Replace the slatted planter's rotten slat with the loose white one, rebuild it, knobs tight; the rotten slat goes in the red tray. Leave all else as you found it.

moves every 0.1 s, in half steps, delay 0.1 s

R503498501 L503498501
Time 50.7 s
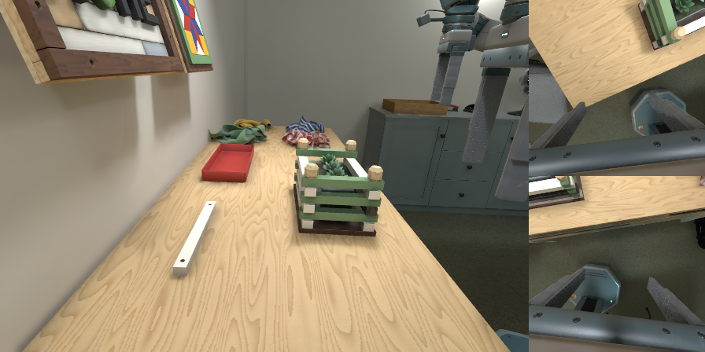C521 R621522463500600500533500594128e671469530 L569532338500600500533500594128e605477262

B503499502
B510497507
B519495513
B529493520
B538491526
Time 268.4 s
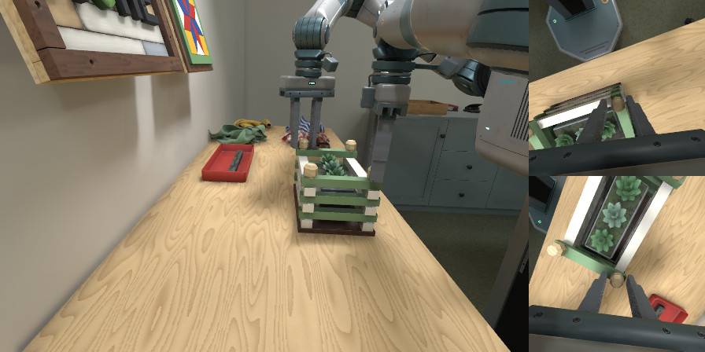C521 R525551441500600500404501471040e564449509 L553551388500600500477500403040e548488304

R505420503500482500500 L501422497500480500500
R513392507500446500500 L503398495500446500500e517424495
R526384517500410500500 L500390487500414500500e527414485
R545390532500386500500 L498394473500392500500e537416472
R566412551500378500500 L495414458500384500500e543432457
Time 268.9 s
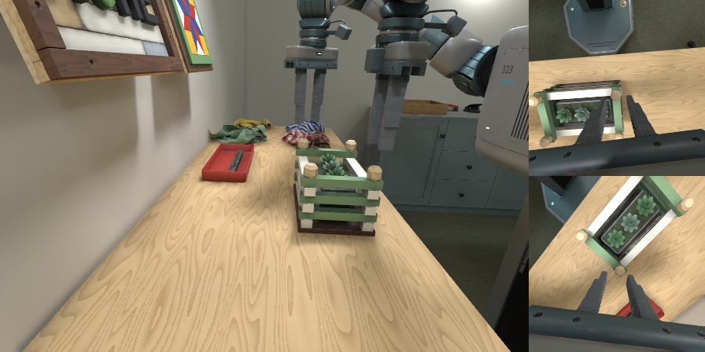C521 R528532443500600500420500440040e569444513 L553533386500600500510500401040e551476303

R587442565500380500500 L493436444500380500500e549448443
R601470576500390500500 L488464426500382500500e554468431
R606492580500400500500 L484486407500388500500e560490417
R595506571500408500500 L484504409500400500500e557504420
R573516553501414497500 L491514430500412500500
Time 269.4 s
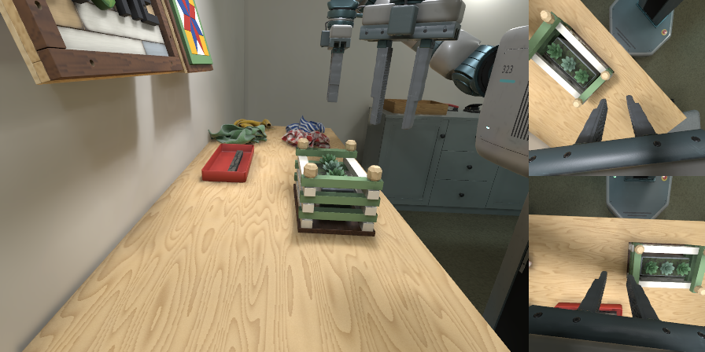C521 R547523458499600500491500400040e582446533 L550523371500600500583500444040e563465290

R547518531501430497500 L496516459500436500500
R524512516501458497500 L497510482497464499500
hold
L502500499498496501500
hold
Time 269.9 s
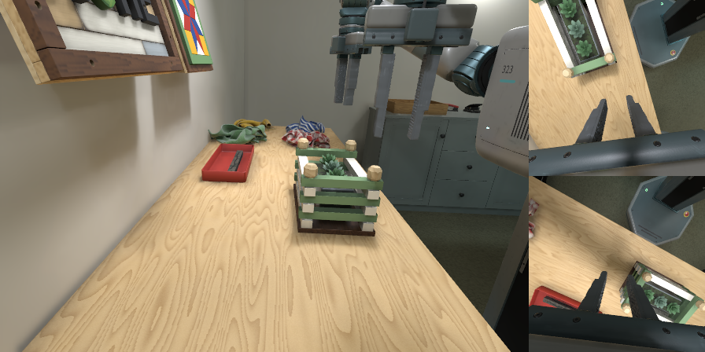C521 R554525464500600500529500404040e587453542 L549525364501600500597499477040e568466282

hold
L502498499
hold
hold
hold
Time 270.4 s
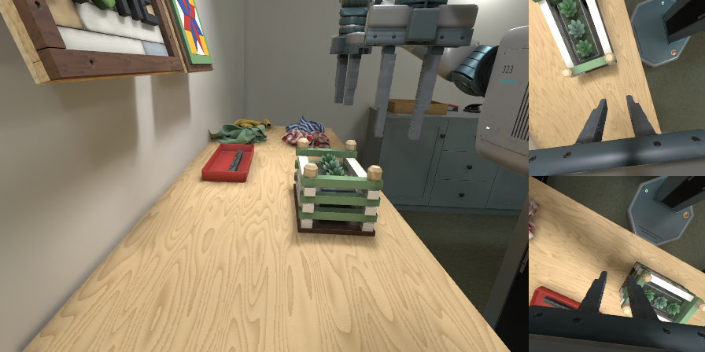C521 R554525464500600500529500404040e586453542 L549525364500600500597500477040e568466282

hold
hold
hold
hold
hold
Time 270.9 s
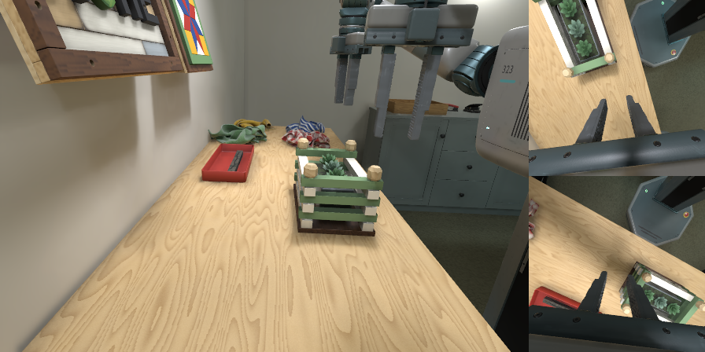C521 R554525464500600500529500404040e586453542 L549525364500600500597500477040e568466282

done
